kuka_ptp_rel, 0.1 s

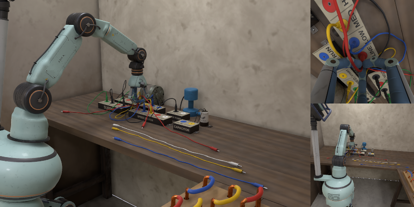R joints 5 24 87 1 57 -126, 522 -50 70, 0 0 -100, -50 86 0, 3, tips 0 -10 130, 8 4 130, -8 5 130. Torso joints 134. Base. Camera -760 -1315 560, 72 64 -26, 66 -75 -1

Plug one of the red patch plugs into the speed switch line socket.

PTP_REL {A1 0.00, A2 0.13, A3 0.06, A4 0.00, A5 -0.17, A6 0.00}
GRIP(0.0)
SET_thumb({thumb_x 0.0, thumb_y -2.5, thumb_z 2.8})
SET_index({index_x 3.4, index_y 2.0, index_z 3.9})
SET_middle({middle_x -2.9, middle_y 2.0, middle_z 4.4})
